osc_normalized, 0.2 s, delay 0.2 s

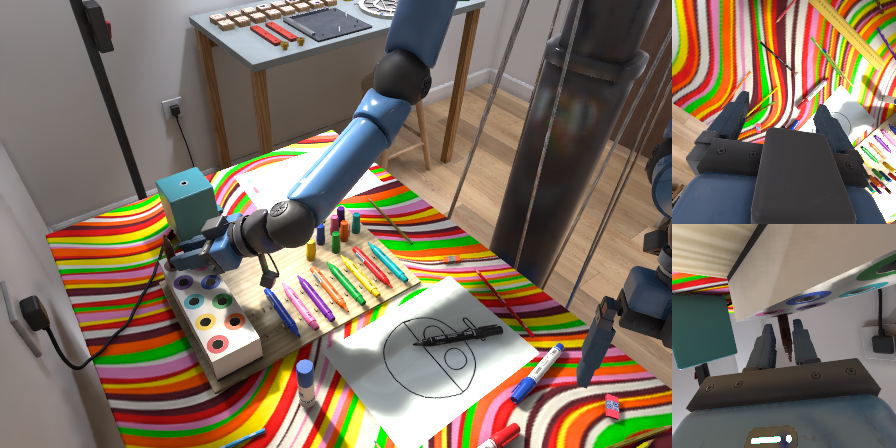R 617 -381 92, 45 -76 -47, 86 50 2, 26. L 508 281 249, 34 9 -94, 26 -97 0, 94. Base. Camera 905 205 711, -57 -47 -67, -64 77 0

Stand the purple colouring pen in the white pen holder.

[-0.057, 0.101, 0.010, 0.205, 0.022, -0.075, 0.50, 0.000, 0.000, 0.000, 0.000, 0.000, 0.000, -1.00, 0.000, 0.000, 0.000]
